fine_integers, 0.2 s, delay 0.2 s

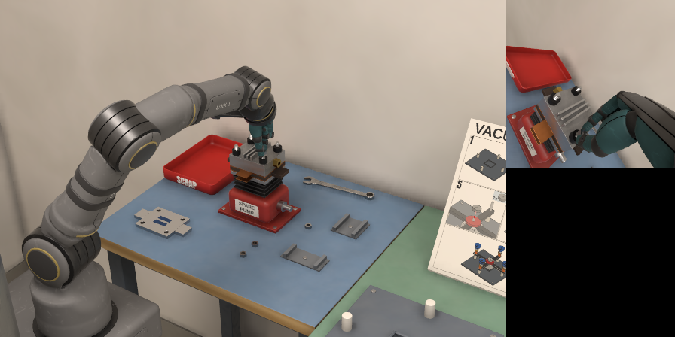R 521 -93 1000, 0 0 -100, 95 30 0, 3, tips 13 28 104, 13 49 105, 6 38 53. Camera -676 -940 1847, 69 50 -52, 57 -82 -4
52128,-9311,100012,18576,25322,9,268,1290,2825,10410,1329,4893,10489,572,3812,5250

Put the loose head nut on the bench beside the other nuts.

50532,-9108,101712,17225,26249,-9,0,1391,3842,10107,1482,3904,10122,568,3760,5310
